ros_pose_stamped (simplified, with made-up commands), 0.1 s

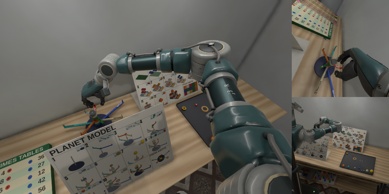R 568 16 192, 2 -2 -100, 31 95 -1, 31, tips 15 24 125, 24 70 125, 7 69 126, -10 40 66, -21 39 59. Base. Head -24 50. Camera 126 -33 701, 59 -26 -77, -41 -91 0
pose: {position: {x: 0.5683, y: 0.0156, z: 0.1922}, orientation: {x: 0.156, y: 0.988, z: -0.008, w: 0.010}}
gripper: {position: 0.0308}
thumb: {thumb_x: 0.0148, thumb_y: 0.0237, thumb_z: 0.1247}
index: {index_x: 0.0240, index_y: 0.0696, index_z: 0.1255}
middle: {middle_x: 0.0067, middle_y: 0.0695, middle_z: 0.1259}
ring: {ring_x: -0.0096, ring_y: 0.0402, ring_z: 0.0657}
little: {little_x: -0.0214, little_y: 0.0395, little_z: 0.0594}
base: {forward: 0.0000, left: 0.0000, turn_left: 0.000}
head: {pan: -0.419, tilt: 0.872}

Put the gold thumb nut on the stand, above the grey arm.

pose: {position: {x: 0.5577, y: -0.0331, z: 0.1997}, orientation: {x: 0.244, y: 0.970, z: -0.010, w: 0.007}}
gripper: {position: 0.0306}
thumb: {thumb_x: 0.0147, thumb_y: 0.0239, thumb_z: 0.1247}
index: {index_x: 0.0240, index_y: 0.0691, index_z: 0.1255}
middle: {middle_x: 0.0067, middle_y: 0.0694, middle_z: 0.1259}
ring: {ring_x: -0.0096, ring_y: 0.0401, ring_z: 0.0656}
little: {little_x: -0.0212, little_y: 0.0395, little_z: 0.0595}
